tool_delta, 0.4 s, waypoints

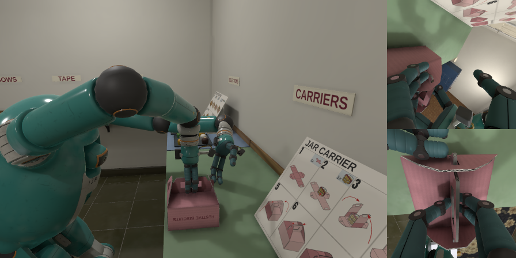R -14 379 661, 1 100 -8, 13 -8 -99, 0, tips 0 -7 143, 12 9 146, -12 9 146. L 96 322 664, -10 45 -89, 40 -80 -45, 86, tips 0 52 145, 12 -50 147, -12 -53 147. Base. Camera 471, 0 26 96, 100 1 0

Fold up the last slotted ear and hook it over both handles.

R501501496500500500507t500495500i500505500m500505500 L512486442500505508499t500500500i500500500m500502500 B500500500
